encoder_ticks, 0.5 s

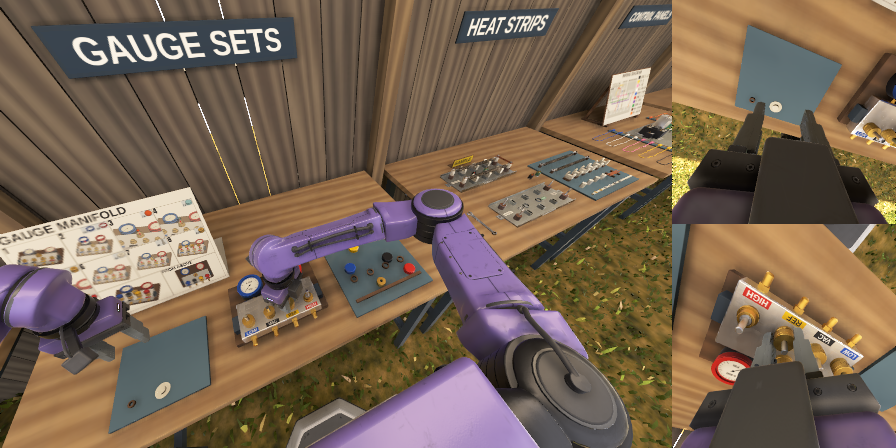R joints 88 25 81 107 -65 -97 -114, 420 -22 66, 0 0 -100, -71 71 0, 27. L joints 126 72 52 121 67 99 -155, 427 305 143, 0 0 -100, 19 -98 0, 50. Torso joints 784. Base. Camera 124 -32 643, 64 -28 -72, -40 -92 0
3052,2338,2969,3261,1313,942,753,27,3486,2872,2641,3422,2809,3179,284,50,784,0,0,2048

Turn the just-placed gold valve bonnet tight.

3128,2323,2892,3263,1331,1026,1483,0,3497,2869,2628,3421,2815,3173,285,50,784,0,0,2048
